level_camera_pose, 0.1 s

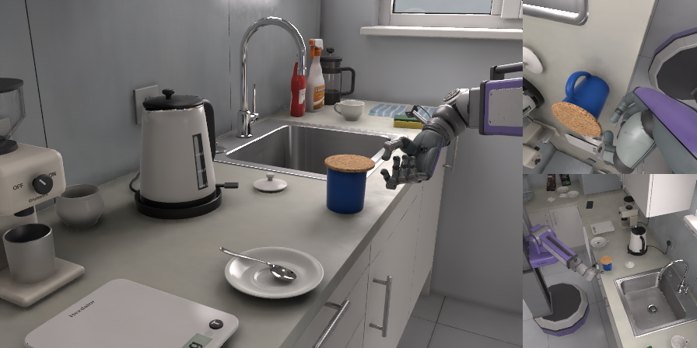R 237 308 934, -84 -10 -53, -6 99 -10, 2, tips 18 33 104, 18 63 104, 6 36 86, -9 31 79, -18 32 70. Camera 407, 0 33 94, 100 0 0
R559577483416490447494599490002t500500500i500500500m500500500r500500500l500500500

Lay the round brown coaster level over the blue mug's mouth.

R565577489416490447494599490002m500500499l500500501
